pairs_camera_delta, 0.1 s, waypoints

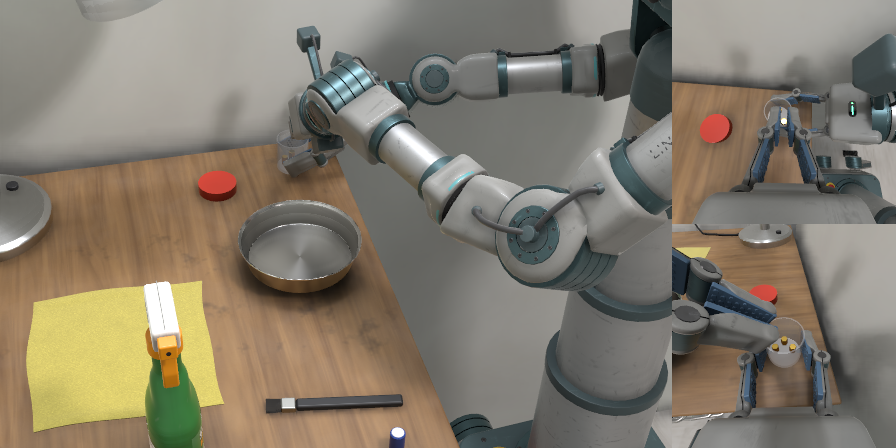R -59 -96 1445, -89 44 14, -20 -63 75, 42. L -43 -129 1393, -24 6 97, 96 -16 25, 8. Camera 870, 2 -77 -64

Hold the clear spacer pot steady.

R: position x=-1 y=+0 z=+1 rotation rx=+0.2 ry=+0.4 rz=-0.5 grip=-3 | L: position x=-3 y=-3 z=+7 rotation rx=+0.1 ry=-0.2 rz=+0.0 grip=-1
